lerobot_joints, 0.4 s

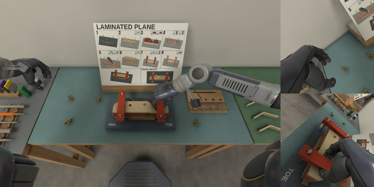R joints 51 75 -106 98 105 -50 -55, 401 -89 101, -1 4 -100, -2 100 4, 29, tips 15 23 125, 24 67 126, 6 67 126, -10 42 56, -22 42 51. L joints 89 63 -68 113 63 -83 12, 430 378 242, 0 0 -100, -100 1 0, 43, tips 15 -18 125, 24 -75 126, 6 -76 125, -10 -40 66, -21 -39 59. Torso joints 679. Base. Head 0 57. Camera 103 1 666, 54 0 -84, 0 -100 0
{"right_j1.pos": 51.3, "right_j2.pos": 74.9, "right_j3.pos": -105.8, "right_j4.pos": 97.8, "right_j5.pos": 105.0, "right_j6.pos": -50.3, "right_j7.pos": -55.2, "right_grip.pos": 30, "right_thumb_x.pos": 14.7, "right_thumb_y.pos": 22.8, "right_thumb_z.pos": 124.9, "right_index_x.pos": 23.6, "right_index_y.pos": 67.0, "right_index_z.pos": 126.0, "right_middle_x.pos": 6.1, "right_middle_y.pos": 66.9, "right_middle_z.pos": 125.5, "right_ring_x.pos": -10.4, "right_ring_y.pos": 42.3, "right_ring_z.pos": 56.0, "right_little_x.pos": -22.1, "right_little_y.pos": 42.0, "right_little_z.pos": 50.9, "left_j1.pos": 88.6, "left_j2.pos": 63.4, "left_j3.pos": -67.7, "left_j4.pos": 113.2, "left_j5.pos": 63.0, "left_j6.pos": -82.9, "left_j7.pos": 12.3, "left_grip.pos": 44, "left_thumb_x.pos": 14.8, "left_thumb_y.pos": -17.8, "left_thumb_z.pos": 124.7, "left_index_x.pos": 23.8, "left_index_y.pos": -75.4, "left_index_z.pos": 125.5, "left_middle_x.pos": 6.4, "left_middle_y.pos": -75.5, "left_middle_z.pos": 125.3, "left_ring_x.pos": -10.1, "left_ring_y.pos": -40.3, "left_ring_z.pos": 65.8, "left_little_x.pos": -21.4, "left_little_y.pos": -38.6, "left_little_z.pos": 59.1, "t1.pos": 678.8, "forward.pos": 0.0, "left.pos": 0.0, "turn_left.pos": 0.0, "pan.pos": 0.1, "tilt.pos": 57.3}

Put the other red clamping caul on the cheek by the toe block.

{"right_j1.pos": 53.5, "right_j2.pos": 78.2, "right_j3.pos": -103.2, "right_j4.pos": 100.6, "right_j5.pos": 106.7, "right_j6.pos": -51.9, "right_j7.pos": -52.3, "right_grip.pos": 46, "right_thumb_x.pos": 14.6, "right_thumb_y.pos": 17.6, "right_thumb_z.pos": 124.9, "right_index_x.pos": 23.7, "right_index_y.pos": 76.4, "right_index_z.pos": 125.9, "right_middle_x.pos": 6.1, "right_middle_y.pos": 75.4, "right_middle_z.pos": 125.4, "right_ring_x.pos": -9.9, "right_ring_y.pos": 40.3, "right_ring_z.pos": 58.5, "right_little_x.pos": -21.6, "right_little_y.pos": 40.5, "right_little_z.pos": 53.9, "left_j1.pos": 88.7, "left_j2.pos": 63.3, "left_j3.pos": -67.7, "left_j4.pos": 113.3, "left_j5.pos": 63.0, "left_j6.pos": -82.9, "left_j7.pos": 12.3, "left_grip.pos": 44, "left_thumb_x.pos": 14.9, "left_thumb_y.pos": -18.1, "left_thumb_z.pos": 124.7, "left_index_x.pos": 23.8, "left_index_y.pos": -74.7, "left_index_z.pos": 125.5, "left_middle_x.pos": 6.4, "left_middle_y.pos": -74.9, "left_middle_z.pos": 125.2, "left_ring_x.pos": -10.1, "left_ring_y.pos": -40.3, "left_ring_z.pos": 65.8, "left_little_x.pos": -21.0, "left_little_y.pos": -38.7, "left_little_z.pos": 58.5, "t1.pos": 679.1, "forward.pos": 0.1, "left.pos": 0.0, "turn_left.pos": 0.0, "pan.pos": 0.1, "tilt.pos": 57.2}
